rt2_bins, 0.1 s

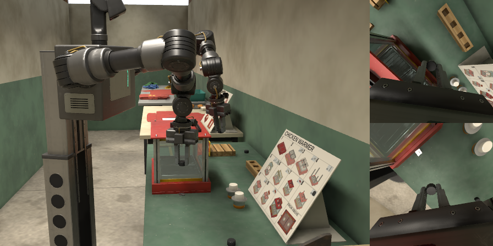R 408 -109 176, 0 0 -100, 99 -10 0, 24. L 516 219 234, 12 17 -98, 81 -58 0, 25. Base. Camera 657 -1300 566, -19 96 -20, 98 20 0

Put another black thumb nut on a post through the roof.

0 124 133 140 128 128 137 252 123 133 136 126 129 139 253 128 128 128
